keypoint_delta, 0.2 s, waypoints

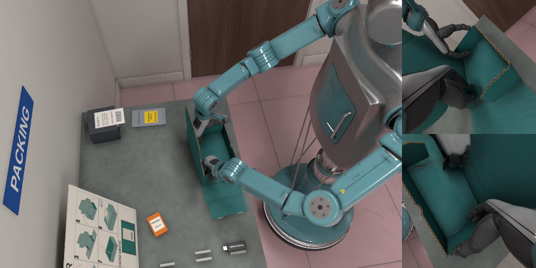R 11 1159 776, 42 82 39, -73 56 -40, 73, tips 15 1 124, 21 89 126, 3 90 125. L 8 1183 591, -20 98 -9, 50 2 -87, 0, tips 16 -42 122, 18 -54 125, 4 -52 123. Base. Camera 1211, -2 84 55, 100 2 0

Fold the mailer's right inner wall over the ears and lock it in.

R500515504491508494503494504t501506501i500498500m500500500 L497508499508501494504502502t502480491i502516493m501505498 B500500500
